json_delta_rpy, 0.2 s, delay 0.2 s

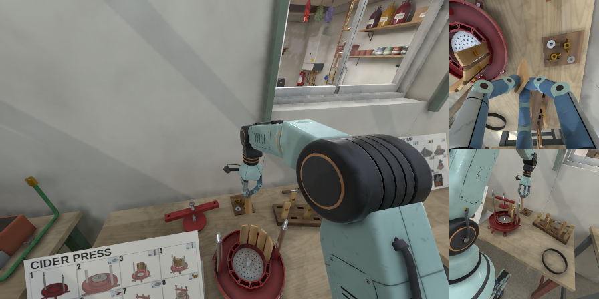R 510 11 214, -6 0 -100, 76 -65 -5, 5, tips 0 -15 147, 6 5 144, -7 6 143. Base. Camera 65 194 693, 85 -16 -50, -18 -98 0

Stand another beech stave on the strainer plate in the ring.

{"arm": {"position": {"x": -33.5, "y": 28.3, "z": -2.4}, "rotation": {"roll": 2.3, "pitch": -0.9, "yaw": 20.4}, "grip": 0.00}}
